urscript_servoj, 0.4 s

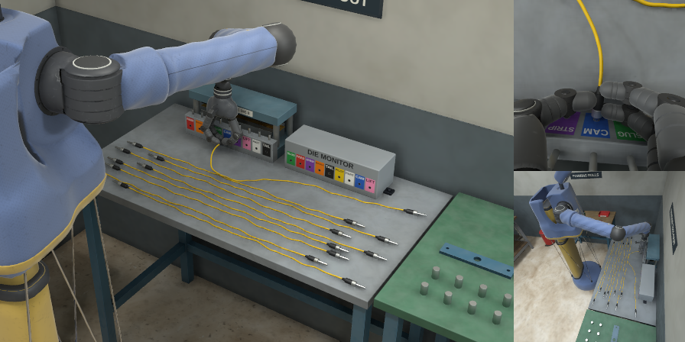R joints 85 27 -109 79 -71 3 59, 832 -165 35, -8 1 -100, 11 99 0, 4, tips 0 -15 158, 15 10 159, -15 13 159. Torso joints 844. Base. Camera -1208 -1220 1414, 76 35 -55, 41 -91 0
servoj([1.4841, 0.4664, -1.9009, 1.3785, -1.2374, 0.0599, 1.0379])
rq_move(249)
set_thumb([0.000, -0.015, 0.158])
set_index([0.015, 0.010, 0.159])
set_middle([-0.015, 0.013, 0.159])
set_torso([0.844])
set_base([0.000, 0.000, 0.0000])

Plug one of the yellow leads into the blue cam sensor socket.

servoj([1.4909, 0.4460, -1.9182, 1.3202, -1.2165, 0.0704, 1.0041])
rq_move(255)
set_thumb([0.000, 0.002, 0.147])
set_index([0.015, -0.004, 0.151])
set_middle([-0.015, -0.002, 0.151])
set_base([0.000, 0.000, -0.0004])
